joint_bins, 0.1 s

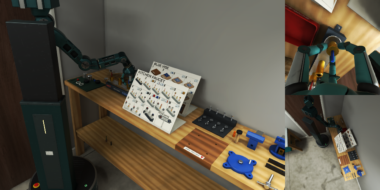R joints 74 33 71 19 -68 151, 258 -512 98, 0 0 -100, -69 72 0, 34, tips 0 -25 151, 22 13 152, -22 13 152. Torso joints 833. Base. Camera -1285 -526 791, 89 -6 -45, -4 -100 5

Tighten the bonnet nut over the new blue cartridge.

131 136 113 145 111 86 59 128 128 128 128 128 128 128 128 128 128 128 128 128
